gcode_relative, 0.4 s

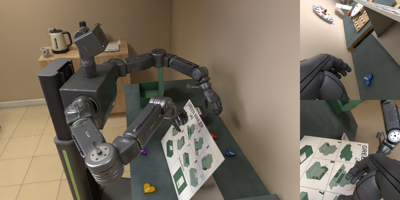R 468 -112 1029, 43 -4 -90, 7 100 -1, 30, tips 13 18 104, 17 60 105, 3 60 105, -10 61 102, -23 62 92. L 626 119 963, 19 0 -98, -46 88 -9, 73, tips 12 3 104, 18 -82 106, 3 -82 105, -11 -82 102, -23 -82 89. Base. Camera 467 -910 1662, -13 84 -53, 99 14 -3

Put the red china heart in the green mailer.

T1 G91 G1 X0.0 Y0.0 Z0.0 A0.0 B0.0 C0.0 S29.8
T2 G91 G1 X22.6 Y20.6 Z-87.0 A-0.2 B7.8 C12.9 S72.3
